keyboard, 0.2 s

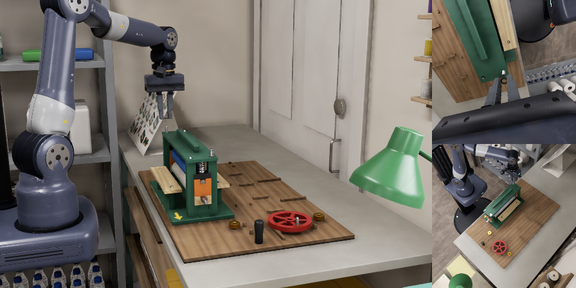R -154 301 1545, 0 100 0, -96 0 -29, 14. Base. Camera 1415, 0 25 97, 100 1 0

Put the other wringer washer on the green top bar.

> f1 x3
